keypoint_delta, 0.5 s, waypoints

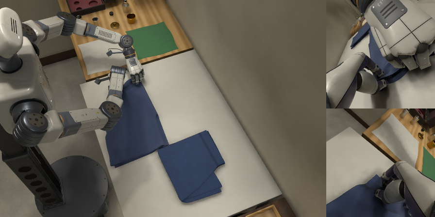R -282 1542 1164, 6 99 -13, -38 14 91, 2, tips 14 33 125, 22 50 126, 3 50 125, -12 47 121, -27 49 109. L -179 1539 1209, 7 98 -17, -38 18 91, 1, tips 17 -35 125, 22 -51 126, 7 -52 126, -13 -47 122, -28 -49 109. Base. Camera 1559, -1 83 56, 100 1 0

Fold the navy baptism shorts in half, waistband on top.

R502490494497501505500499497t506538481i496480490m501490494r500497498l500500500 L504490492497500503494503511t503463482i497521490m498511494r500500500l500499500 B500500500
